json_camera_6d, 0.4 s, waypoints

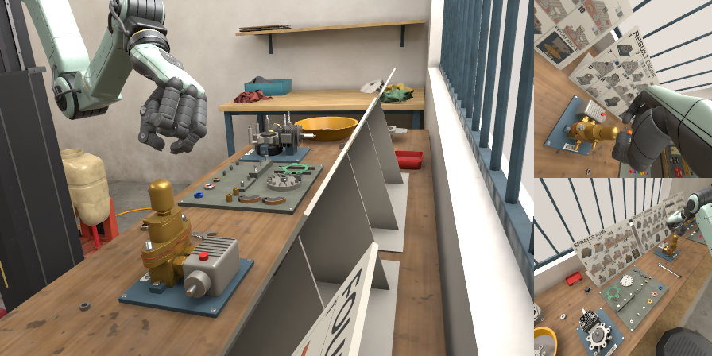R -157 -38 649, -22 97 -9, 81 13 -58, 9, tips 22 37 128, 24 76 131, 8 52 90, -13 48 79. Base. Camera 363, -7 -95 -32
{"arm": {"position": [-0.157, -0.038, 0.649], "rotation": [0.551, 0.193, 0.812, 0.806, 0.128, -0.578], "gripper": 0.009, "thumb": [0.022, 0.037, 0.128], "index": [0.024, 0.076, 0.131], "middle": [0.008, 0.052, 0.090], "ring": [-0.013, 0.048, 0.079]}, "base": [0.000, 0.000, 0.000]}

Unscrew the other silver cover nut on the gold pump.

{"arm": {"position": [-0.141, 0.034, 0.682], "rotation": [0.551, 0.205, 0.809, 0.805, 0.126, -0.580], "gripper": 0.009, "thumb": [0.022, 0.036, 0.129], "index": [0.024, 0.076, 0.131], "middle": [0.008, 0.053, 0.089], "ring": [-0.013, 0.049, 0.079]}, "base": [0.000, 0.000, 0.001]}
